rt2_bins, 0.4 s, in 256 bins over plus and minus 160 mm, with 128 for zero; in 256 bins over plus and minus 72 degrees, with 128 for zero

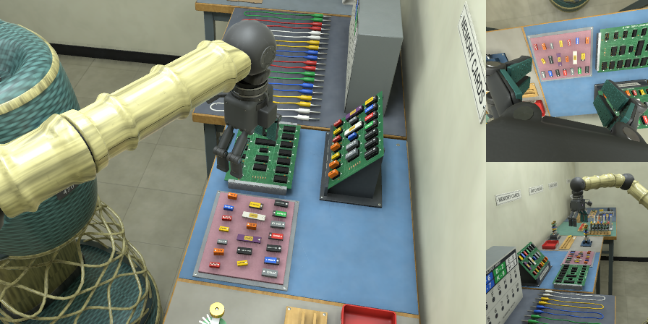R 596 152 235, 0 0 -100, 0 100 0, 112. Camera 989 -457 911, -40 60 -69, 83 55 0

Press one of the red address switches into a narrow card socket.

0 129 120 125 128 128 132 0
